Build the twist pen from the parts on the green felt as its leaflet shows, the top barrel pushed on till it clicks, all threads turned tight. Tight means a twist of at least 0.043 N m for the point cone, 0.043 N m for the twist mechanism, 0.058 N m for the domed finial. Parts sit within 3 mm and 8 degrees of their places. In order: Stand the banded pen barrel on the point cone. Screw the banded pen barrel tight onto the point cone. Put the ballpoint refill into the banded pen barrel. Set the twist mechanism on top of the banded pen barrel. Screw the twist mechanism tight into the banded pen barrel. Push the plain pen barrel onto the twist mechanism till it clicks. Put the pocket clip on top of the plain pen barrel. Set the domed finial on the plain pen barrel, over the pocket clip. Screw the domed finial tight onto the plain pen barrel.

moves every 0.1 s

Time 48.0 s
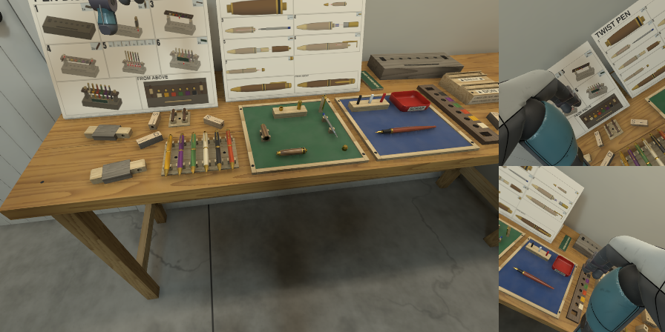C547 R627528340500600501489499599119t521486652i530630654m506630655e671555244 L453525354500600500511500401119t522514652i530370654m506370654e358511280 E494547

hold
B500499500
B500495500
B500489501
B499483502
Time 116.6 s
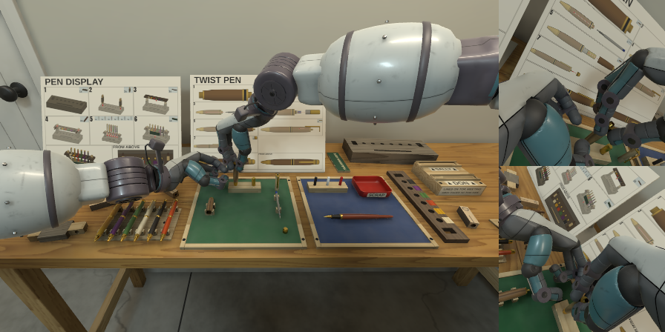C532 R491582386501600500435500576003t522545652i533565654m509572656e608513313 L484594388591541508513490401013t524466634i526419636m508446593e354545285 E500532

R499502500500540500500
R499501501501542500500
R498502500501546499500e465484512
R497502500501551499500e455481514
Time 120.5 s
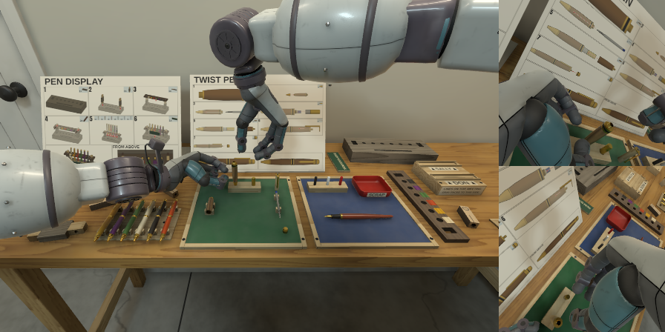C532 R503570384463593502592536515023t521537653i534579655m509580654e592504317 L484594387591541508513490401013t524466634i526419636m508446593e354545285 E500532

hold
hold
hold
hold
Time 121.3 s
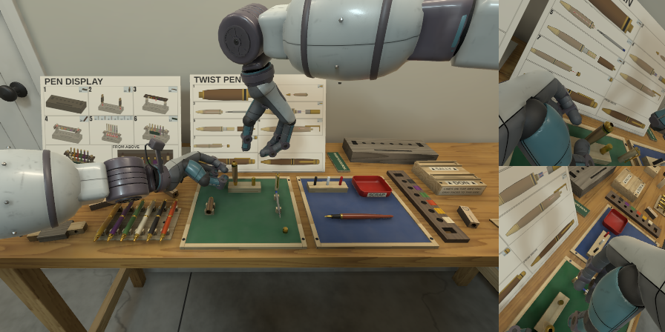C532 R505569384463593501592536515029t521531654i533587657m508574650e594504316 L484594387591541508513490401013t524466634i526419636m508446593e354545285 E500532

Rt501464498i493535496m502485454
Rt500474496i492521495m501497467
hold
Rm500501493
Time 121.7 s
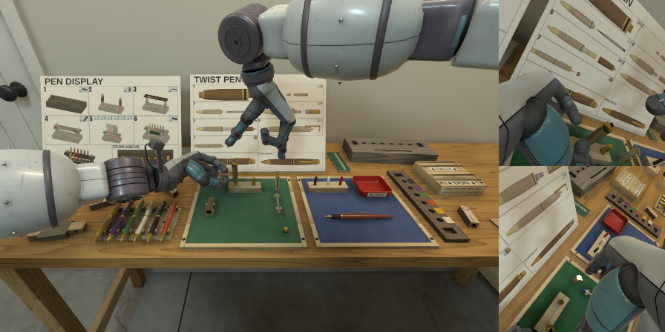C532 R505569384463593501592536515083t521488652i523629653m508554595e594504316 L484594387591541508513490401013t524466634i526419636m508446593e354545285 E500532

hold
R502501500499500500500t500506501i499497501
R505504498496502499500t500510501i499494501
R509507496493503497500t500512501i500491502
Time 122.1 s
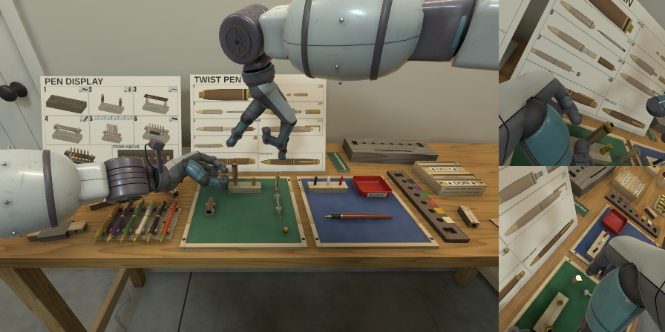C532 R506570383463593500592536513077t522493653i521625654m508554593e594504317 L484594387591541508513490401013t524466634i526419636m508446593e354545285 E500532

R513511494489505495500t500511500i500491501
R515513494487505494500t500510500i500490500e490501504
R516515493486506493500t500510500i500490500e487496503
R515514493487506494500t500509499i500490500e485490502 L501500500
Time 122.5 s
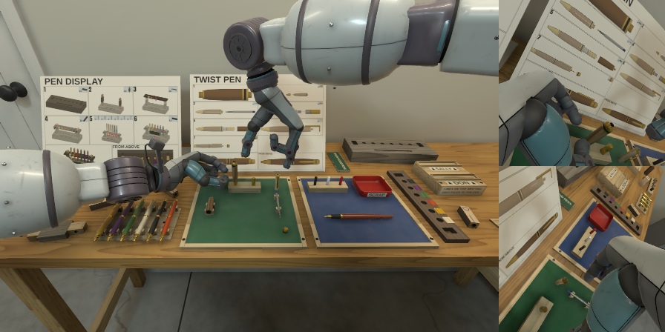C532 R512575380470594487595531501056t522506653i521612655m508554593e590505318 L484594387591541508513490401013t524466634i526419636m508446593e354545285 E500532

R514516493488505494500t500510493i500490497e485489501 L502499500
R511516495491504496500t502511486i501490491e486491502 L504498500
R508516497493502497500t502509483i502491486 L506498500
R505515499496501498500t502506487i503492484 L508497500
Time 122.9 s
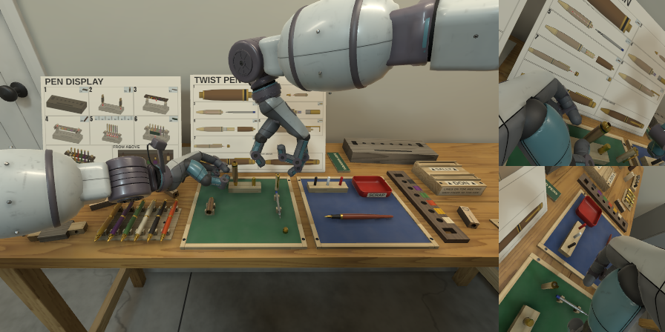C532 R517581378474594476597524491034t523521640i523597646m508554593e586502319 L486594387591541508513490401013t524466634i526419636m508446593e355546285 E500532

R503515499t500506493i502492489 L509497500
R501515499499501499500t500508497i501491495 L509497500
R501514499t500510499i501490499 L509497500
R500515500i500495500 L508496500
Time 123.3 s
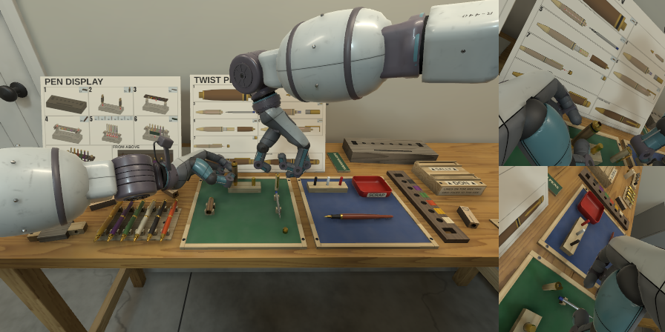C532 R518587377475593474597523490019t524530633i525585635m508554593e585506320 L489592388591541508513490401013t524466634i526419636m508446593e356546287 E500532

R500515500t500503500i500495500 L506497500
R500515500t500499500i500496500 L504498500
R500514500t500499500 L502499500
R500513500t500502500e499503501
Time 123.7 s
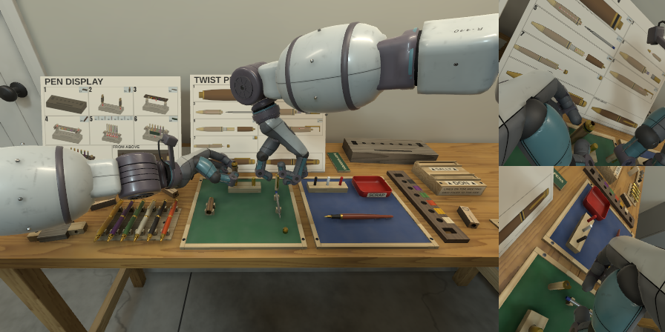C532 R518593377476593474597523490014t524533633i526580635m508554593e586509321 L491591388591541508513490401013t524466634i526419636m508446593e357547288 E500532

R500511500t500504500
R499508500t500501500i500498500 L500500500
Ri500500501
Ri500499500
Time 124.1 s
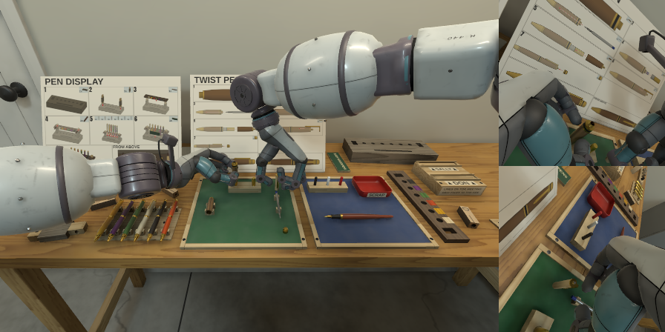C532 R518596377475593474597523490011t524535633i526579635m508554593e585510321 L491591388591541508513490401013t524466634i526419636m508446593e357547288 E500532

Rt500502500i500501500
hold
Rt500501500i500499500 Lt500499500i500501500
R501503500t500503500i500497500 L500500499t500495500i500505500
R501506501t500501500i500499500 L500500497
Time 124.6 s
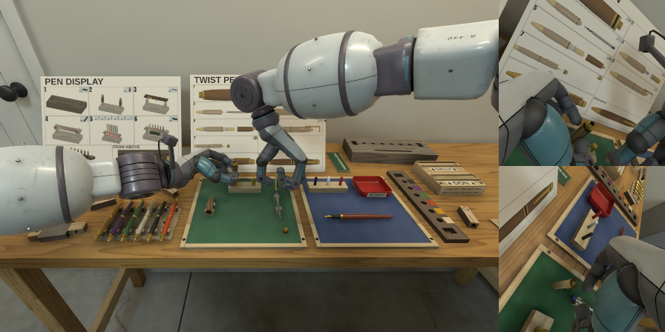C532 R518597377475593474597523490009t524537633i526578635m508554593e585510321 L491591387591541508513490401011t524464634i526420636m508446593e357547288 E500532

R501510501t501503499i501497499m500500498 Li501505500
R500510501t500501500i500499500m500500501 Li501505500
R500510500t500499500i500499500m500500501 L500500500t500499500i501505500
R500508500t500503499i500496499m500500499 Lt500497500i500501500
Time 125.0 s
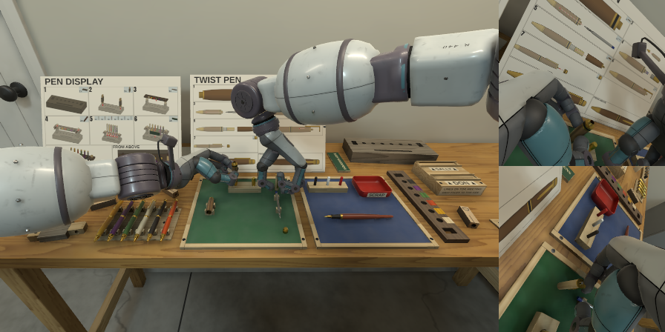C532 R518600378475593474597523490007t524538633i526577635m508554593e585512322 L491591387591541508513490401004t524460634i527426636m508446593e356547288 E500532

R500506500t500501500i500499500m500501500 Lt500496499
R500505500t500502500i500498500 Lt500500499i500502499
Rt500500501i500502501m500500501 Lt501498498i501506497m500500498
Lt501495497i502509496m500501496
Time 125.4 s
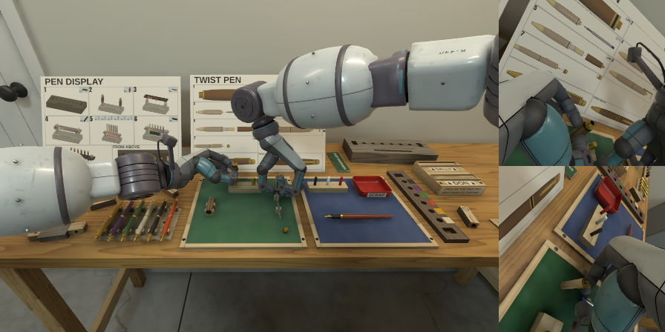C532 R518603378476593474597523490004t524540633i527575635m508555592e585514322 L491591387591541508513490401003t524459633i527427635m508445592e356547288 E500532

Lt501493497i501508496
Lt501492497i501508497m500500496
Lm500500496
Lt501496499i501505498m500500496
